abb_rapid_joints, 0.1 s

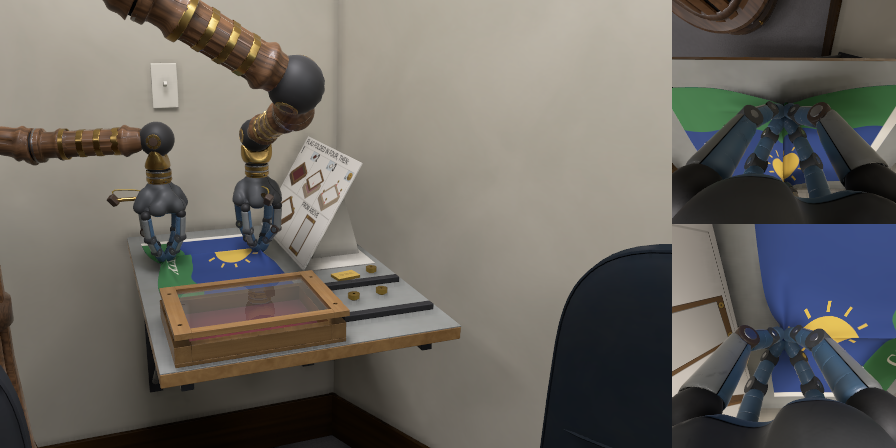R joints 58 62 -110 88 61 -71 -42, 643 -336 41, 0 0 -100, 14 99 0, 5, tips 0 -13 179, 11 1 180, 0 12 180, -10 -1 179. L joints 9 34 -80 88 34 -93 -27, 501 -145 41, 0 0 -100, 14 99 0, 4, tips 0 11 179, 10 0 180, -2 -12 179, -11 -2 179. Torso joints 503. Base. Camera -886 -980 587, 92 26 -29, 28 -96 1
T_ROB_R: MoveAbsJ [58.0,62.2,-110.2,87.7,61.1,-71.0,-42.3], vmax, fine, tool0;
T_ROB_R: g_MoveTo 4.9;
T_ROB_R: Set_thumb [0.0,-12.6,179.4];
T_ROB_R: Set_index [10.8,0.6,180.2];
T_ROB_R: Set_middle [0.2,11.9,179.7];
T_ROB_R: Set_ring [-9.8,-0.6,178.8];
T_ROB_L: MoveAbsJ [9.3,34.2,-80.0,87.6,33.5,-93.3,-26.9], vmax, fine, tool0;
T_ROB_L: g_MoveTo 3.6;
T_ROB_L: Set_thumb [0.0,11.4,179.4];
T_ROB_L: Set_index [9.6,-0.4,179.6];
T_ROB_L: Set_middle [-1.9,-11.8,179.2];
T_ROB_L: Set_ring [-11.0,-2.1,179.4];
Set_torso [503.3];
Set_base [0.0,0.0,0.0];

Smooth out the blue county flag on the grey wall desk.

T_ROB_R: MoveAbsJ [58.3,62.8,-109.7,88.6,61.5,-71.8,-42.2], vmax, fine, tool0;
T_ROB_R: g_MoveTo 0.0;
T_ROB_R: Set_thumb [0.0,10.8,164.4];
T_ROB_R: Set_index [-24.2,-0.4,154.2];
T_ROB_R: Set_middle [0.1,-21.9,155.7];
T_ROB_R: Set_ring [22.0,0.3,155.5];
T_ROB_L: MoveAbsJ [9.2,34.5,-79.6,88.4,34.0,-94.5,-26.7], vmax, fine, tool0;
T_ROB_L: g_MoveTo 0.0;
T_ROB_L: Set_thumb [0.0,-11.8,163.9];
T_ROB_L: Set_index [-24.4,-0.2,154.4];
T_ROB_L: Set_middle [-0.2,20.8,155.2];
T_ROB_L: Set_ring [21.9,0.0,154.7];
